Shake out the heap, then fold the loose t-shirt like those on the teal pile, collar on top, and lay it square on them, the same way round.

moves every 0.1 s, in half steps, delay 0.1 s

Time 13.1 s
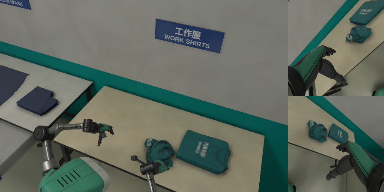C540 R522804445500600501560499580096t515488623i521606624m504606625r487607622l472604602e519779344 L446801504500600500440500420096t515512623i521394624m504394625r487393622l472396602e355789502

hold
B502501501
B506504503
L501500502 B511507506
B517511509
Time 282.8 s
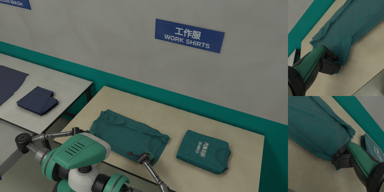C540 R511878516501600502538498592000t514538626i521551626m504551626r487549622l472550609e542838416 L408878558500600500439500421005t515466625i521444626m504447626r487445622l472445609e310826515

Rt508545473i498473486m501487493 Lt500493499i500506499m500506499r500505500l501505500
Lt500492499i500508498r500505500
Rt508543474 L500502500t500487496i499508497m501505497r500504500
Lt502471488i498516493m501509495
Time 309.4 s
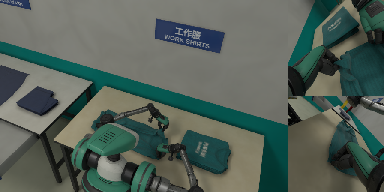C540 R534878529482598509415480549000t515533626i521549625m503548626r488547621l472549609e579844434 L544860576501600503404501527000t515464623i521451625m505456624r488453622l472451609e441823560

Rt506545476i497477488m502487493
Rt506547473i497475487m501486492
R498508501
R498502501
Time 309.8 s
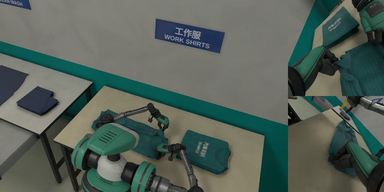C540 R534878529482598509415480549000t515538625i521548625m504549626r488547621l472549609e579844434 L544860576501600503404501527000t515464623i521451625m505456624r488453622l472451609e441823560

R498496501 L501500502
R498488501
R494480502 L499498502
R487470506499502496500
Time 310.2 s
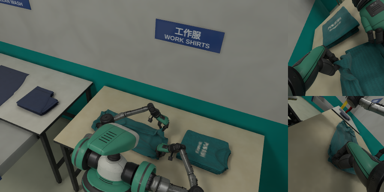C540 R534877529481598509415480549000t514539624i521547625m504549626r488547621l472549609e579844434 L544860576501600503404501527000t515464623i521451625m505456624r488453622l472451609e441823560

R481462507496504495500
R480458510496506495500t508542475 L498498501
R478458510496504495500 L499496504
R471460514496504495500 L498492509502502499500
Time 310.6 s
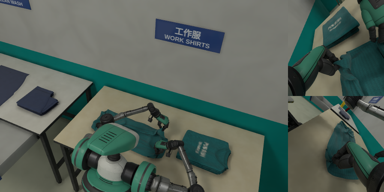C540 R531870530485599507416483551000t512542623i521547625m503551627r488547621l472549609e579844438 L544859576501600503404501527000t515464623i521451625m505456624r488453622l472451609e441823560

R467462517496504493500t508534479 L499488511502504499500
R465460518496502493500 L497486513
R464460518498502494500 L497486513502502499500
R464460520498504494500 L497486513502504499500
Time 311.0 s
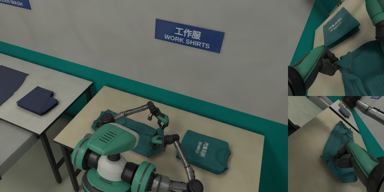C540 R524861534489599505416488554000t512548622i521544623m503552628r488547621l472549609e579846449 L543857579502600504404501529000t515464623i521451625m505456624r488453622l472451609e442822559

R469466517 L497486511
R484482509499502498500
hold
R499498498500500500500
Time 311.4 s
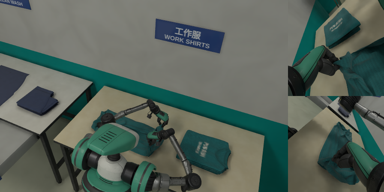C540 R518855537492600504417491555000t512548622i521544623m503552628r488547621l472549609e578846458 L543855581502600504405501530000t515464623i521451625m505456624r488453622l472451609e443821559

hold
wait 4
R500500500
hold
hold
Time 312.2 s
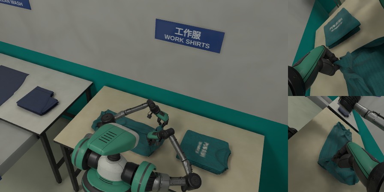C540 R518855537492600504417491555000t512548622i521544623m503552628r488547621l472549609e578846458 L543855581502600505405501530000t515464623i521451625m505456624r488453622l472451609e443821559

hold
R484484509 L484482511502500499500
R469466517 L470466521e474480511
R460458521e491486556 L462456527501502498500
R460460521 L461458525501502498500
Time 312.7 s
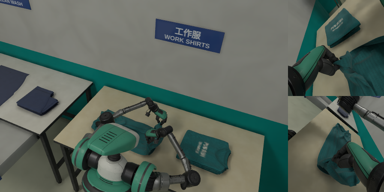C540 R514850539492600504417491555000t512548622i521543623m503552628r488547621l472549609e577846463 L539851584502600506405500530000t515464623i521451625m505456624r488453622l472451609e440819560

R462458519 L463456523502502499500
R464458518 L463460523502500499500
R462458521 L463458523502500499500
R462460521 L461458525502502499500
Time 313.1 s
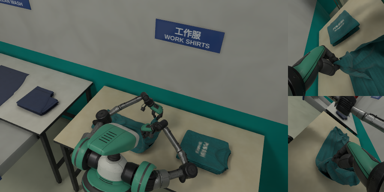C540 R506842544492600504417491555000t512548622i521543623m503552628r488547621l472549609e575843475 L531842589504600507405501531000t515464623i521451625m505456624r488453622l472451609e435816562

R462458519 L461458525504502499500
R462458519 L463458523
R462458521 L463458523
R462460521 L463460523502502499500
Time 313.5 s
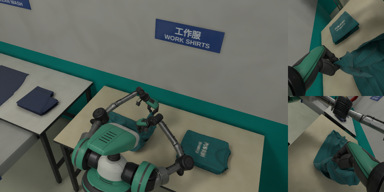C540 R498833548492600503417492555000t512548622i521543623m503553628r488547621l472549609e570838486 L523833594505599509405502532000t515464623i521451625m505456624r488453622l472451609e430813563

R462460521 L463458523
R462460519 L463458525502502499500
R462458519 L463458525504500499500
R462458521 L463458523
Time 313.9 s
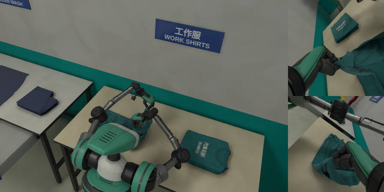C540 R490825553492600503417492555000t512548622i521543623m503553628r488547621l472549609e564832495 L516824600506599511406502533000t515464623i521451625m505456624r488453622l472451609e427809563

R462458521 L463458523502502501500e492472494
R464462518e470464527 L465460522502502499500e493472496
R478476510 L477476515
hold
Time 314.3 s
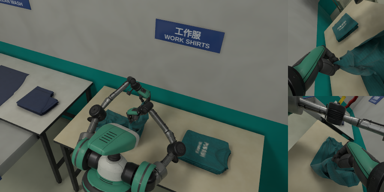C540 R483816557492600503417492555000t512548622i521543623m503553628r488547621l472549609e557825503 L508816605506599512406502534000t515464623i521451625m505456624r488453622l472451609e425804563

L501504498501500502500
R502500501
hold
hold
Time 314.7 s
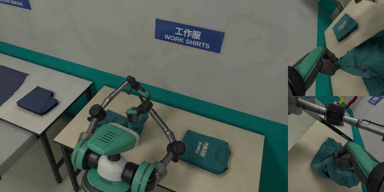C540 R483816557492600504417491555000t512548622i521543623m503553628r488547621l472549609e557823503 L508816605506599513406501534000t515464623i521451625m505456624r488453622l472451609e425803563

hold
hold
hold
hold
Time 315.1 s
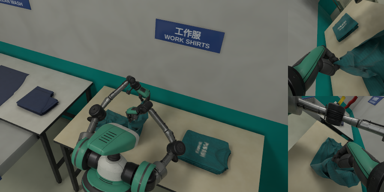C540 R482816557492600504417491555000t512548622i521543623m503553628r488547621l472549609e557823503 L508816605506599513406501534000t515464623i521451625m505456624r488453622l472451609e425803563

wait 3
B500504500
B500515500
B501530499
B501543499
